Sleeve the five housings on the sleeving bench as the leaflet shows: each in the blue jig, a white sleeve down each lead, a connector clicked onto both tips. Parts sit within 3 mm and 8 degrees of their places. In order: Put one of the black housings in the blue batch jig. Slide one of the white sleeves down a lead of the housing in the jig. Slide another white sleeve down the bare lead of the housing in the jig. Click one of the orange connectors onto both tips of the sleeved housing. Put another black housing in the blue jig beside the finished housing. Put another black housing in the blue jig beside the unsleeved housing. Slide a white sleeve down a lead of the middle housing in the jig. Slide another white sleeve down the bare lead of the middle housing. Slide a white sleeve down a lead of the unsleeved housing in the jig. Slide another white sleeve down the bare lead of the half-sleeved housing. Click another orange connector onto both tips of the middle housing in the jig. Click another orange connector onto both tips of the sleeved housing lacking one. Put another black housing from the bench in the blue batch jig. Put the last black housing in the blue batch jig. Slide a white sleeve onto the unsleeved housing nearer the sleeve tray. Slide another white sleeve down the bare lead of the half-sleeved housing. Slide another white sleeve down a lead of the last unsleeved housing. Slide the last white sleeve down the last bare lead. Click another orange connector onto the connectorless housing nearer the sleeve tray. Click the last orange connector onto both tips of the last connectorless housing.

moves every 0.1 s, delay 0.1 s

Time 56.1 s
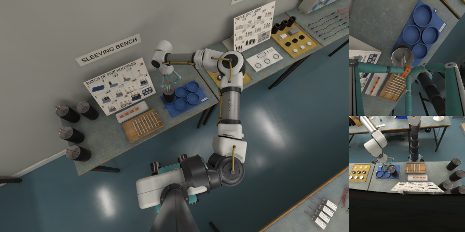C569 R488732393506599489549488414007t500487663i504508664m495507665e553628349

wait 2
R498500499497500500500
R498501499495500500500
R498503499493500500500
R498503499494500499500
R498501498
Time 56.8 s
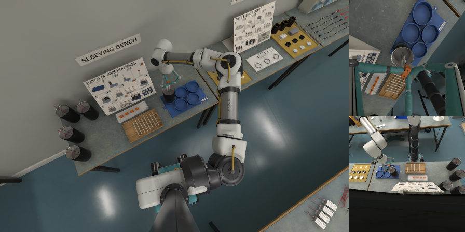C569 R488732393506599485549484414007t500487663i504508664m495507665e551630349

hold
hold
hold
hold
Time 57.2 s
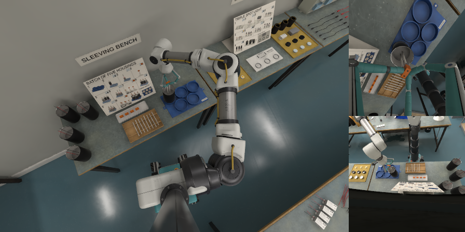C569 R488733393507598481549480415007t500487663i504508664m495507665e549632350

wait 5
R500500499
R500503499
R500505499
R500505499
R499504499
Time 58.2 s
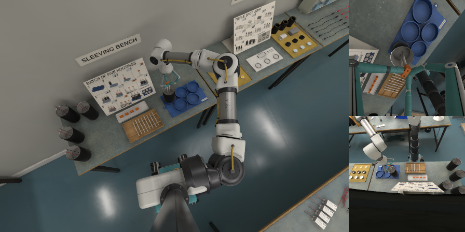C569 R488734393507598481549480415007t500487663i504508664m495507665e549632350

hold
hold
hold
hold
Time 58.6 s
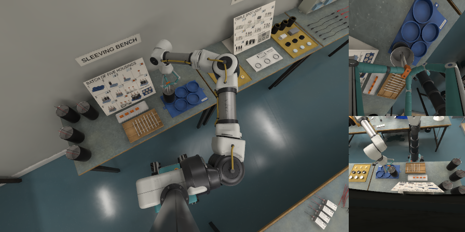C569 R488735393507598482549481415007t500488663i504508664m495508664e549633350

hold
R500504498
R500507498
R500511498
R500513498
R500515498e496509502
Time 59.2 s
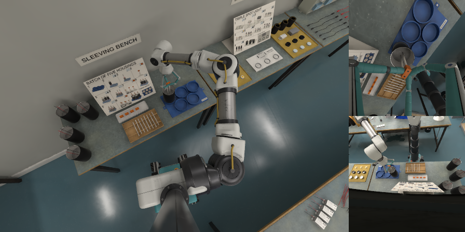C569 R488736394507598482549481415007t500488662i504508664m495508664e549634351

R500515498e496509502
Re497505501
Rt500514495i487486490m514486490
R500510498
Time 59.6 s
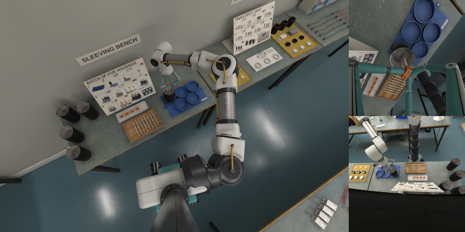C569 R488738395507598483549482415008t500489661i504509663m495509663e549635352

hold
hold
R500505498
R500501497t500513495i486487490m514487490
R500500497t500508498i492491494m508491494
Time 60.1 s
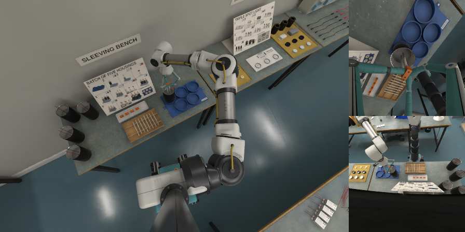C569 R488738395507598482549481415008t500489661i504509663m495509664e549634352

R500500497t500499503i503497500m497497500
Rt500492505i511502503m489502503
Rt500491505i513503504m487502503
Rt500492504i513502504m487502503
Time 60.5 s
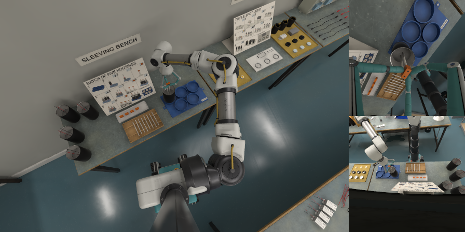C569 R488738393507598482549481415018t500483666i511510666m489509666e549634351

R499499499t500497501i505500501m495501501
Rt500501500i501499500m500500501
Rm502499500
Ri499500500
Ri499500500
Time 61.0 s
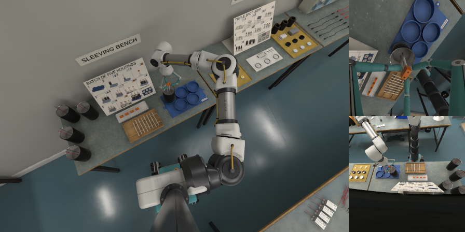C569 R488738393507598481549480415028t500480668i518510668m482510668e549634350

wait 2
R499495499
R499490500
R499478501
R498468501t500497500i502501500m498502500e501487497
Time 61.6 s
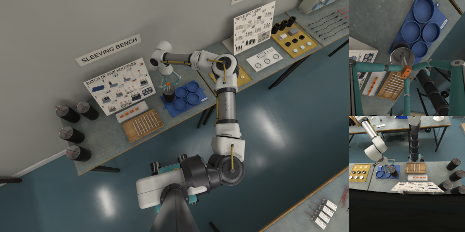C569 R488736393507598482549480415028t500480668i518510668m482510668e549634350

R498457501t500492500i507504500m493504500e501482496
R499454500t500487509i511506509m489507509e501479495
R499459499t500484524i514508524m486508524e500482496
R499469499t500485527i509505527m491505527e500488497
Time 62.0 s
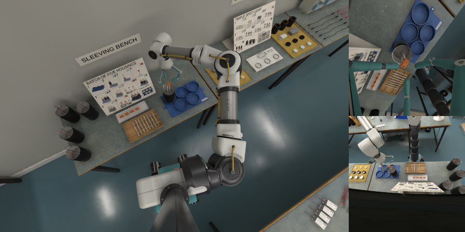C569 R488723394507598482549481415050t500468675i527516674m473516674e550628349

R499481499t500491517i507504517m493504517e498494499
Rt500485508i514508508m486508508
Rt500482503i518510503m482510503
Rt500483502i516509502m484509502
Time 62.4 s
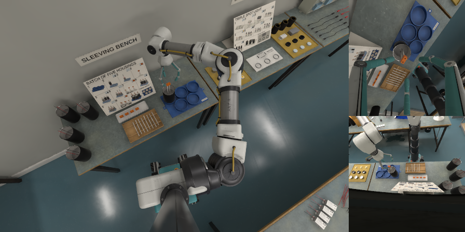C569 R488717394507598482549481415089t500448699i544525699m456525699e550624348

Rt500491500
hold
B500500503
B500502511
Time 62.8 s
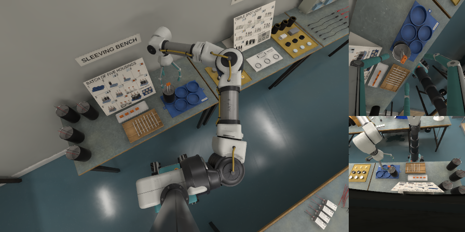C569 R488717394507598481549480415115t500435700i555532700m445532700e550624348

B500505523
B501508535
B501511547
B501513557
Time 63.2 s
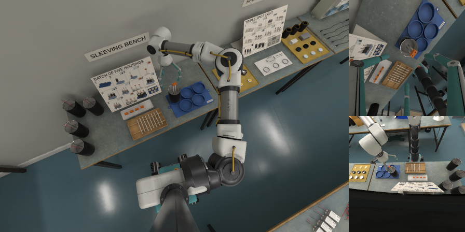C569 R486717394507598481549481415115t500435700i555532700m445532700e550624347

B501514565
B501515572
B501516577
B500517579
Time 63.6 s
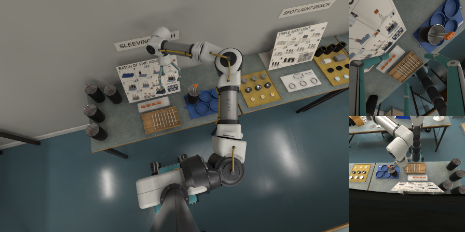C569 R487717394507598481549480415115t500435700i555532700m445532700e552624346

B500517580
B501517578
B501516575
B501515569
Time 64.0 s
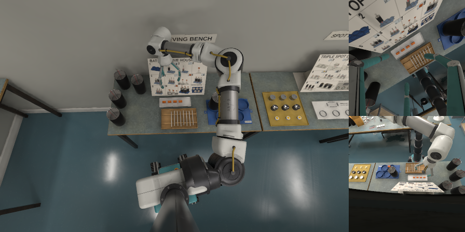C569 R487717394507598481549480415115t500435700i555532700m445532700e553624346

B500513562
B501512552
B501509542
B501506530
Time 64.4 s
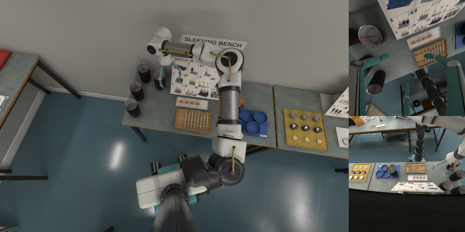C569 R488717394507598481549480415115t500435700i555532700m445532700e553624347

B500504518
R502499498500500501500
hold
hold
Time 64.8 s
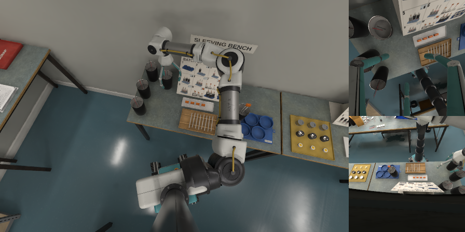C569 R489717394507598481549480415115t500435700i555532700m445532700e551624348

R499499499
hold
hold
hold
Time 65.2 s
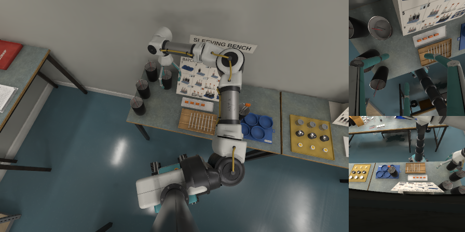C569 R488717394507598481549481415115t500435700i555532700m445532700e550624348

hold
R495499497501504500500
R489500494501509500500
R479501490502517500500
R470503486503525500500e491496499
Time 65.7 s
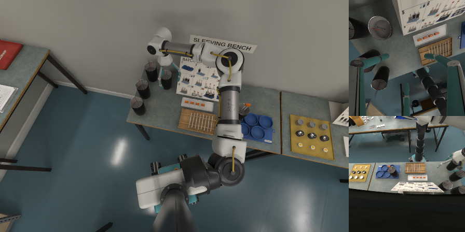C569 R486717394506598482546481413115t500435700i555532700m445532700e550624348

R460504482504534500500e487492498
R453505479505540500500e482489497
R449506477505543500500e477487496
R448507476505544499500e472486495
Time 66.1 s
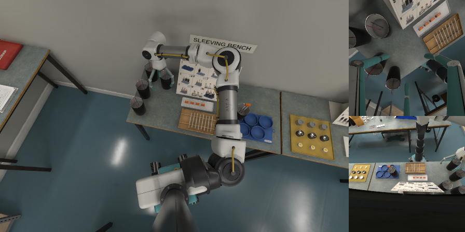C569 R474719389500599485513485402115t500435700i555532700m445532700e545621347

R448506476505545499500e467485494
R448506477505545498500e461486492
R447506477505545497500e454487489
R447507477504545497500e448489487
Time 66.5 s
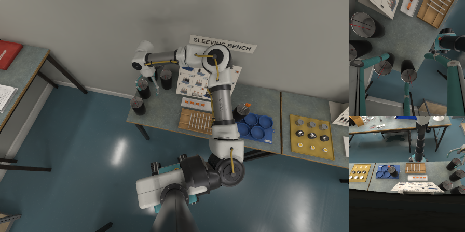C569 R457721382496600492462491408116t500435700i555532700m445532700e534616345

R448507477504544496500e445492485
R450510478503542496500e444498484
R457518481502536497500e450506486
R466527486502529498500e462518493
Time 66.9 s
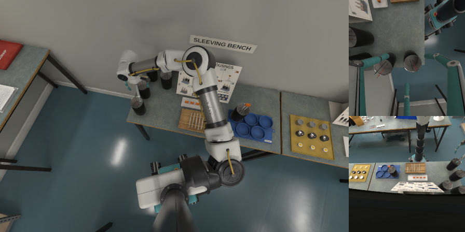C569 R440725376498600498422497438116t500435700i555532700m445532700e516612340

R478535491501519498500e477530502
R488538494501510499500e489536509
R495533497e498534511
R498525498e502526509
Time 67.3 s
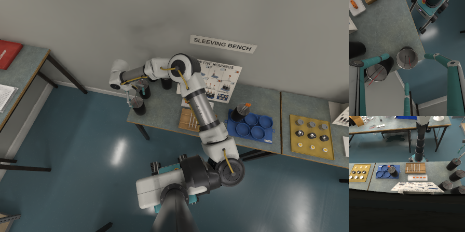C569 R431735373500600500408500461116t500435700i555532700m445532700e506620340

R500513498
R500505498
hold
hold
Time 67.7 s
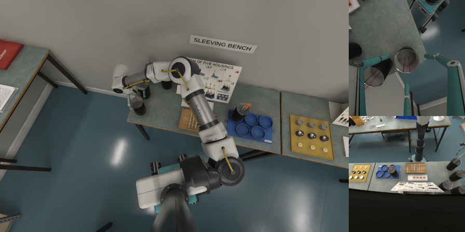C569 R431742372500600500408500462116t500435700i555532700m445532700e507626342

R499499499
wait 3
R499499499500501500500
hold
hold
